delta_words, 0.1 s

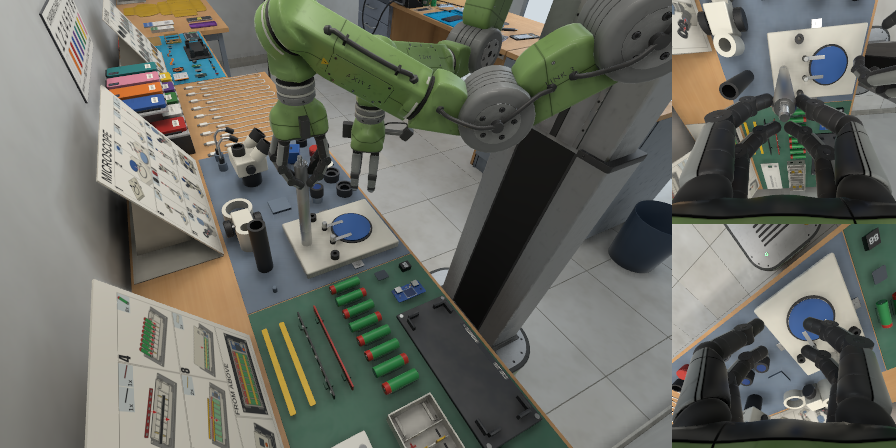R 65 485 646, -2 100 -1, -14 -1 -99, 42, tips 19 -29 147, 18 29 147, -18 29 146, -18 -29 147. L -61 390 528, 0 100 0, 95 0 32, 23, tips 18 19 147, 18 -20 147, -18 -11 147, -18 8 147. Base. Camera 614, 0 70 72, 100 0 0

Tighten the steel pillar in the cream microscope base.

R right 0 close 1t500500500i500500500m500500500r500500500 L right 0 close 2t500499500i500501500m500505500r500496500 B500500500
